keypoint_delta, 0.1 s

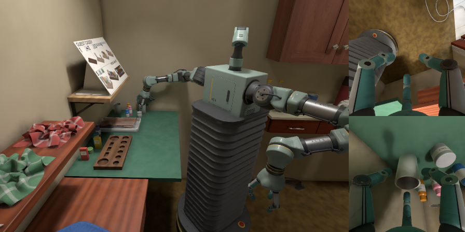R -254 629 1547, -27 95 19, -86 -15 -49, 72, tips 0 -44 147, 38 22 147, -38 22 146. L 373 606 538, 0 100 0, 8 0 -100, 60, tips 0 38 146, 33 -19 146, -33 -19 146. Base. Camera 1511, 2 43 90, 100 -4 0

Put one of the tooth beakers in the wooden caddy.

R500513500504501501496499497t500500500i500500500m500500500 L500500500500500505501500496t500500500i500500500m500500500 B500500500
